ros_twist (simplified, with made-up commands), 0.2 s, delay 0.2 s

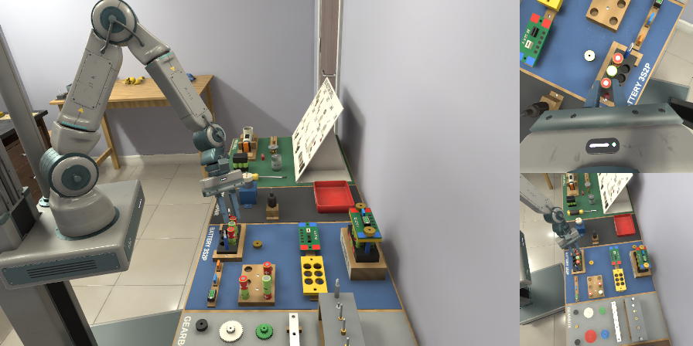R 452 -64 67, 14 -45 -88, -95 -31 0, 21. Base. Camera 439 -854 623, 11 87 -48, 99 -16 -6

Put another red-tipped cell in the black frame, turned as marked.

twist: {linear: {x: 0.004, y: -0.020, z: 0.078}, angular: {x: 0.00, y: 0.00, z: 0.02}}
gripper: {position: 0.021}
cmd_vel: {linear: {x: 0.000, y: 0.000}, angular: {z: 0.00}}
